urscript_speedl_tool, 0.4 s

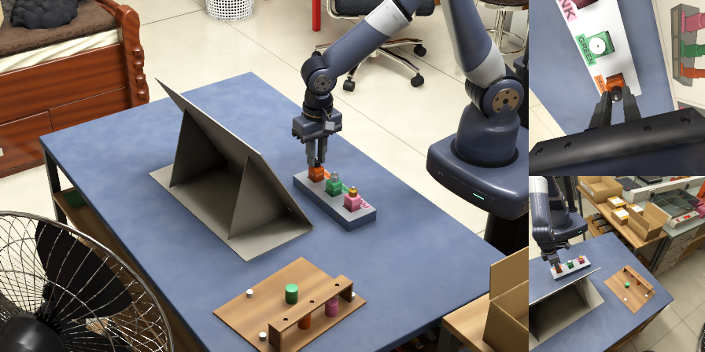R 114 1064 1594, 0 100 0, -86 0 -52, 19. Base. Camera 1150, 0 57 82, 100 1 0

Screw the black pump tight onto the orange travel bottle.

speedl(in_tool([0.001, -0.002, 0.000, 0.00, 0.00, 1.94]), a=5)
rq_move(255)
set_base([0.000, 0.000, 0.000])
